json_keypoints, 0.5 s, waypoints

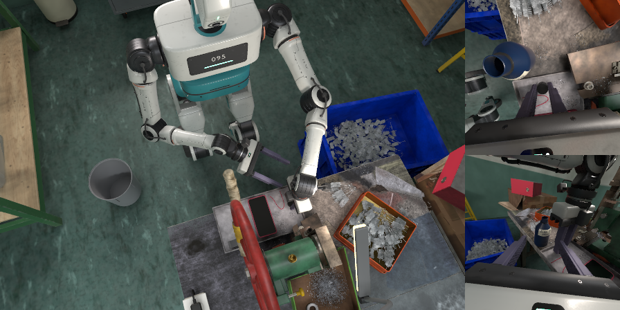R 506 131 98, 59 74 -32, 79 -62 1, 86. L 612 141 25, 1 0 -100, 100 -5 1, 28. Camera 800 -158 1258, -34 11 -93, 31 95 0
{"right": {"points": [435.8, 41.4, 136.1, 464.4, 163.4, 97.4, 547.7, 98.2, 97.9]}, "left": {"points": [611.1, 141.3, 145.0, 635.8, 139.9, 25.1, 587.6, 142.4, 24.9]}}

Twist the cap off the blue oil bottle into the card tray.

{"left": {"points": [611.1, 141.6, 139.1, 631.0, 140.5, 19.3, 592.7, 142.4, 19.0]}}
